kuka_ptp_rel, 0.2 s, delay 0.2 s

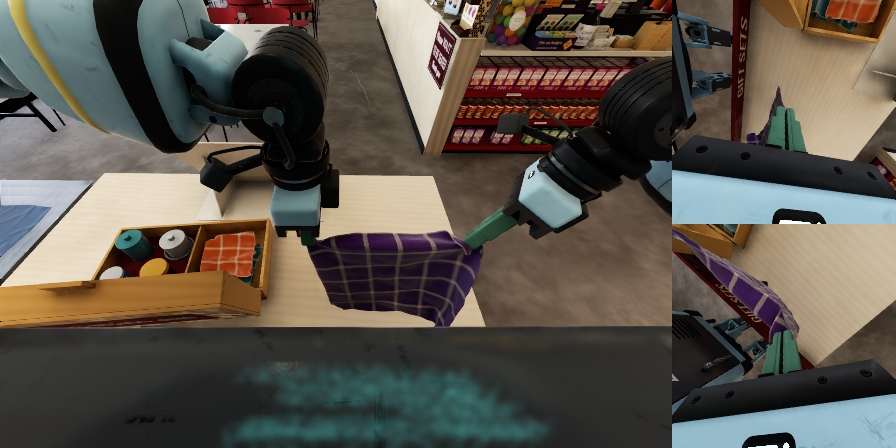R joints 78 63 -49 133 106 -91 20, 313 -208 329, 0 38 -92, 76 -60 -25, 2. L joints 124 22 -98 119 -70 81 3, 318 40 329, 1 0 -100, 100 -1 1, 2. Torso joints 506. Base. Head 0 52. Camera 104 0 625, 62 0 -78, 0 -100 0

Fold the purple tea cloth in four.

R: GRIP(0.0)
